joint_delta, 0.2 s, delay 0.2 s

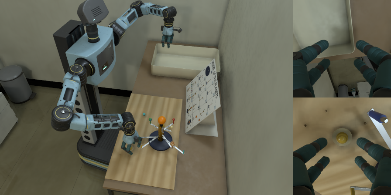R joints 82 79 -102 115 75 -70 -30, 413 -349 41, 8 -3 -100, 34 94 0, 46, tips 19 -31 131, 19 31 131, -19 31 131, -19 -31 131. L joints 146 81 -127 114 104 -103 122, 387 370 272, 0 0 -100, 0 -100 0, 43, tips 19 30 131, 19 -29 131, -19 -29 131, -19 29 131. Torso joints 665. Base. Camera 738 -1008 1175, -24 66 -71, 94 34 0

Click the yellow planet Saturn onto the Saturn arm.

R479485491483485526506501t500500500i500501501m500500500r500500500 L500500500500500500500501t500500500i500500501m500500501r500500501 B500500500
